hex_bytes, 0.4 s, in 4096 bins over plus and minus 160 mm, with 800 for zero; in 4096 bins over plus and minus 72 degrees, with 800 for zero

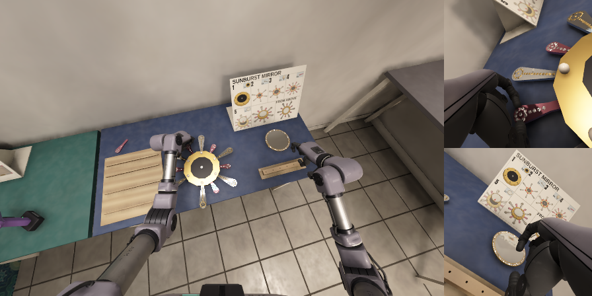R 350 652 251, -4 99 13, -25 -13 96, 20, tips 16 22 108, 23 71 109, 5 43 74, -11 40 66, -27 38 60. L -202 783 365, -3 100 0, -59 -2 -81, 13, tips 16 -26 109, 22 -63 110, 5 -45 63, -12 -43 55, -28 -40 51. Base. Head 0 66. Camera 786, 0 91 41, 100 0 0

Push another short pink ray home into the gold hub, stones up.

800800800800800800CA180080080080080080080080080080080080080080080084F8177FA80980A802FFF800800800800800800800800800800800800800800800800800800800800
